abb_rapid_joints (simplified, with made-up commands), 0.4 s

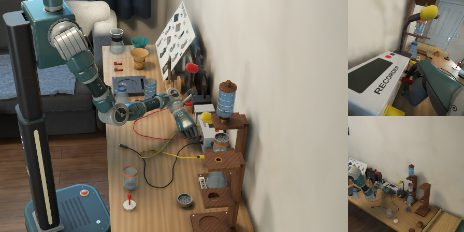R joints 20 11 -24 68 -43 -95 131, 542 -314 790, 34 -42 -84, -27 -90 34, 0, tips 17 36 105, 18 59 108, 7 45 63, -10 43 56, -22 42 51. Torso joints 783. Base. Camera -357 -1777 2175, 38 71 -59, 90 -44 4
MoveAbsJ [19.7,11.3,-24.2,67.5,-43.0,-95.2,130.5], v10, fine, tool0;
g_MoveTo 0.3;
Set_thumb [16.5,36.4,104.6];
Set_index [18.2,58.6,108.2];
Set_middle [6.7,44.7,62.5];
Set_ring [-10.3,42.7,55.7];
Set_little [-21.9,42.1,50.8];
Set_torso [783.1];
Set_base [0.0,0.0,0.0];

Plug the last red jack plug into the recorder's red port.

MoveAbsJ [19.8,11.5,-24.2,67.5,-43.3,-94.7,130.4], v20, fine, tool0;
g_MoveTo 0.0;
Set_thumb [22.0,62.6,85.4];
Set_index [25.4,29.2,84.2];
Set_middle [6.7,44.7,63.0];
Set_ring [-10.5,42.4,55.9];
Set_little [-21.4,42.1,50.7];
Set_base [0.2,0.0,0.0];
